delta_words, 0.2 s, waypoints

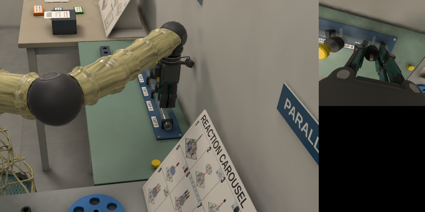R 75 781 1147, 0 100 0, 14 0 -99, 31. Camera 881, 4 58 82, 100 -7 0

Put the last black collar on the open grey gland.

R left 1 down 3 near 1 cw 18 close 5
